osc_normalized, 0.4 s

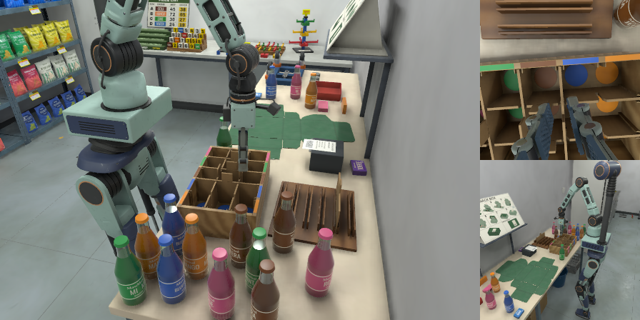R 417 -72 165, 0 0 -100, 26 -97 0, 22. Base. Camera 617 -853 655, -22 83 -52, 97 26 0

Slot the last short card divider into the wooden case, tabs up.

[0.353, 0.043, 0.020, -0.003, 0.009, 0.443, 0.68, 0.000, 0.000, 0.000]
